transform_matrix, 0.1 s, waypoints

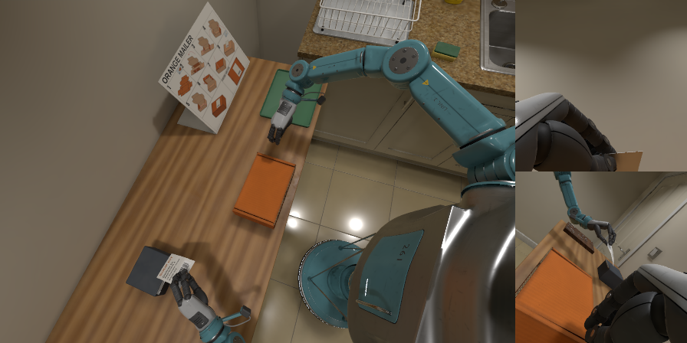R 540 -248 1039, 4 34 -94, 11 93 34, 0, tips 15 42 124, 22 51 126, 4 49 125. L 567 254 1060, 81 -46 -37, -45 -6 -89, 0, tips 14 -42 123, 20 -51 125, 4 -56 124. Base. Camera 356 122 1762, 24 -30 -92, -87 -48 -7
right matrix: -0.993 0.114 0.038 0.540 0.120 0.932 0.342 -0.248 0.003 0.344 -0.939 1.039; gripper: 0.000; thumb: 0.015 0.042 0.124; index: 0.022 0.051 0.126; middle: 0.004 0.049 0.125
left matrix: -0.388 -0.445 0.807 0.567 -0.885 -0.064 -0.461 0.254 0.257 -0.893 -0.369 1.060; gripper: 0.000; thumb: 0.014 -0.042 0.123; index: 0.020 -0.051 0.125; middle: 0.004 -0.056 0.124
base: 0.000 0.000 0.000

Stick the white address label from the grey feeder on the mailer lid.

right matrix: -0.993 0.114 0.038 0.541 0.120 0.932 0.341 -0.248 0.003 0.344 -0.939 1.039; gripper: 0.001; thumb: 0.015 0.045 0.123; index: 0.021 0.048 0.124
left matrix: -0.382 -0.473 0.794 0.544 -0.882 -0.070 -0.466 0.150 0.275 -0.878 -0.391 1.060; thumb: 0.019 -0.053 0.119; index: 0.020 -0.041 0.121; middle: 0.004 -0.052 0.122
